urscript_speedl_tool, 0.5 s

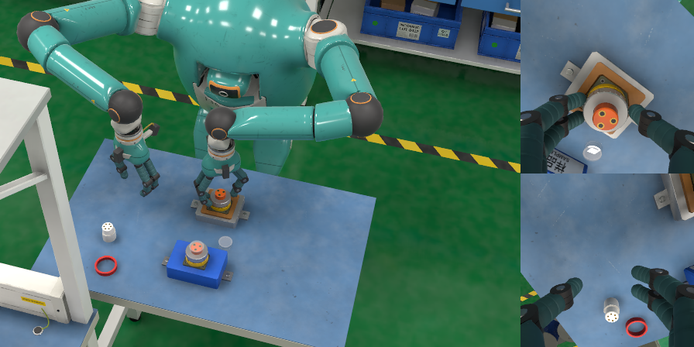R -238 1357 1198, 1 100 1, 79 0 -61, 54, tips 0 -36 146, 12 35 147, -12 35 147. L -41 1406 1204, -1 100 -1, 95 1 32, 47, tips 0 32 145, 12 -31 147, -12 -32 147. Base. Camera 2263, 3 74 67, 100 -4 0

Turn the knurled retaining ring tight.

speedl(in_tool([0.000, 0.000, 0.000, 0.00, 0.00, 0.00]), a=5) # right
rq_move(146) # right
set_thumb([0.000, 0.000, 0.000]) # right
set_index([0.000, 0.000, 0.000]) # right
set_middle([0.000, 0.000, 0.000]) # right
speedl(in_tool([0.004, -0.001, -0.001, 0.01, -0.01, -1.70]), a=5) # left
rq_move(142) # left
set_thumb([0.000, 0.003, 0.000]) # left
set_index([0.000, -0.004, 0.000]) # left
set_middle([0.000, -0.003, 0.000]) # left
set_base([0.000, 0.000, 0.000])
